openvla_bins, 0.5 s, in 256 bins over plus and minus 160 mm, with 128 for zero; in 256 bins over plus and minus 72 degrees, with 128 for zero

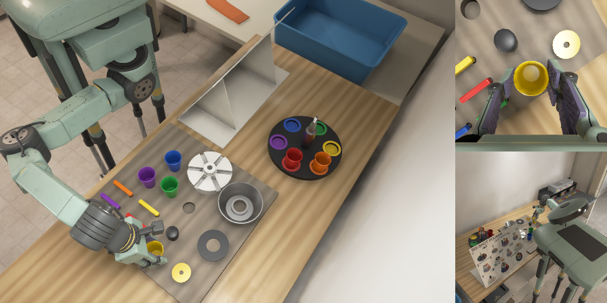R -183 245 865, 26 42 87, 30 82 -49, 47. Base. Camera 1826, 4 -53 -85

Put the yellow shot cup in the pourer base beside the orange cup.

131 118 114 128 127 127 83 128 128 128
